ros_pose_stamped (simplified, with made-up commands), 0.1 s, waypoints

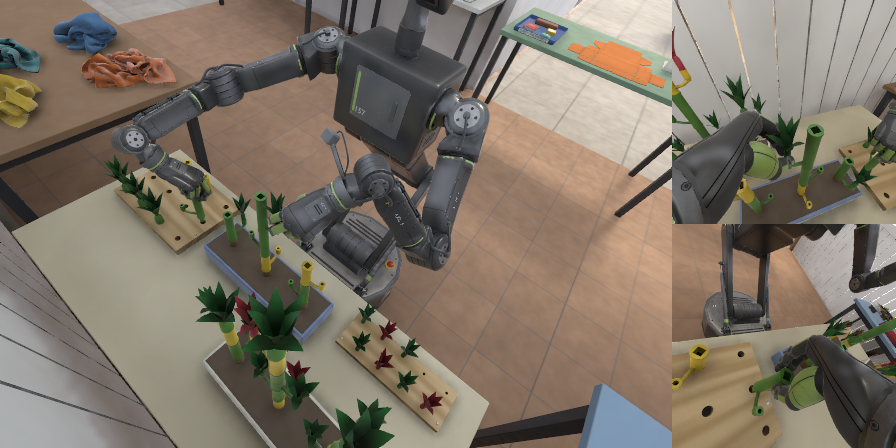R 515 -284 127, 1 1 -100, -64 76 0, 17, tips 15 29 124, 24 61 126, 6 61 125, -10 43 56, -22 42 51. L 511 59 324, 6 -58 -81, -100 -1 -8, 5, tips 15 -37 124, 24 -58 125, 6 -57 125, -10 -43 55, -22 -42 50. Base. Camera 801 367 872, -53 -31 -79, -64 76 13
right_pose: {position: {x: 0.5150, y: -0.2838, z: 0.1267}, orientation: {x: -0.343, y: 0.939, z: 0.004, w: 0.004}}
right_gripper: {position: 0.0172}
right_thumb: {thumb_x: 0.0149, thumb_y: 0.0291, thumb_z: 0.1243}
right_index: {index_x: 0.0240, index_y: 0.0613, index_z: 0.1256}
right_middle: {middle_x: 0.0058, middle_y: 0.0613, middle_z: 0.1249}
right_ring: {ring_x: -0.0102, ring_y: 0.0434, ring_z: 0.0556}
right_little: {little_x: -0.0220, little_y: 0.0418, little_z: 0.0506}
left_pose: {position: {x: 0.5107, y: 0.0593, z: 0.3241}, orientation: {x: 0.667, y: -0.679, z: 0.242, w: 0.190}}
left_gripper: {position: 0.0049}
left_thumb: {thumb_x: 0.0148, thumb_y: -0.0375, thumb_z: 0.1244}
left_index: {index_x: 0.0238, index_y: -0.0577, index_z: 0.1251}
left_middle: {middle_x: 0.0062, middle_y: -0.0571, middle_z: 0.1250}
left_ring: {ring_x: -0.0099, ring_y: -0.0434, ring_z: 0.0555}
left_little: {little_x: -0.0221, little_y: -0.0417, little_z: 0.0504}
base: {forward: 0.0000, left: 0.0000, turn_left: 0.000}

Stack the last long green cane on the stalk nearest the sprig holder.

right_pose: {position: {x: 0.4832, y: -0.2796, z: 0.1555}, orientation: {x: -0.338, y: 0.941, z: 0.003, w: 0.004}}
right_gripper: {position: 0.0024}
right_thumb: {thumb_x: 0.0157, thumb_y: 0.0400, thumb_z: 0.1212}
right_index: {index_x: 0.0230, index_y: 0.0551, index_z: 0.1241}
right_middle: {middle_x: 0.0057, middle_y: 0.0576, middle_z: 0.1233}
right_ring: {ring_x: -0.0103, ring_y: 0.0437, ring_z: 0.0555}
right_little: {little_x: -0.0211, little_y: 0.0402, little_z: 0.0518}
left_pose: {position: {x: 0.5108, y: 0.0593, z: 0.3238}, orientation: {x: 0.668, y: -0.678, z: 0.239, w: 0.192}}
left_gripper: {position: 0.0094}
left_thumb: {thumb_x: 0.0148, thumb_y: -0.0340, thumb_z: 0.1245}
left_index: {index_x: 0.0238, index_y: -0.0608, index_z: 0.1252}
left_middle: {middle_x: 0.0064, middle_y: -0.0602, middle_z: 0.1250}
left_ring: {ring_x: -0.0100, ring_y: -0.0437, ring_z: 0.0554}
left_little: {little_x: -0.0210, little_y: -0.0401, little_z: 0.0520}
base: {forward: 0.0002, left: -0.0007, turn_left: -0.001}
